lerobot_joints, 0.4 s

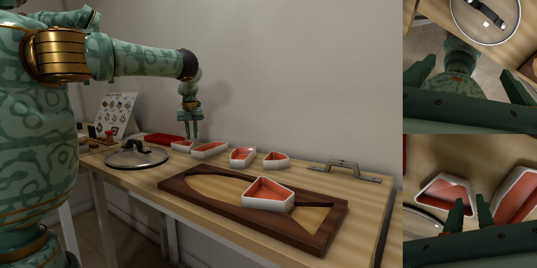R joints 93 30 -106 61 122 -87 43, 595 -261 70, 0 0 -100, 22 -98 0, 22. L joints 130 10 -96 102 155 -102 120, 348 -18 331, 0 0 -100, 0 -100 0, 110. Torso joints 358. Base. Camera -314 -704 309, 89 39 -23, 39 -92 -7
{"right_j1.pos": 93.3, "right_j2.pos": 30.2, "right_j3.pos": -106.2, "right_j4.pos": 61.1, "right_j5.pos": 121.9, "right_j6.pos": -87.5, "right_j7.pos": 43.2, "right_grip.pos": 20, "left_j1.pos": 130.5, "left_j2.pos": 10.4, "left_j3.pos": -95.6, "left_j4.pos": 102.4, "left_j5.pos": 155.0, "left_j6.pos": -101.6, "left_j7.pos": 120.1, "left_grip.pos": 100, "t1.pos": 357.9, "forward.pos": 0.0, "left.pos": 0.0, "turn_left.pos": 0.0}

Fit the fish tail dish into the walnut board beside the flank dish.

{"right_j1.pos": 91.5, "right_j2.pos": 29.3, "right_j3.pos": -106.0, "right_j4.pos": 59.5, "right_j5.pos": 120.7, "right_j6.pos": -85.9, "right_j7.pos": 42.0, "right_grip.pos": 20, "left_j1.pos": 130.5, "left_j2.pos": 10.4, "left_j3.pos": -95.6, "left_j4.pos": 102.4, "left_j5.pos": 155.0, "left_j6.pos": -101.6, "left_j7.pos": 120.1, "left_grip.pos": 100, "t1.pos": 357.9, "forward.pos": 0.0, "left.pos": 0.1, "turn_left.pos": 0.0}
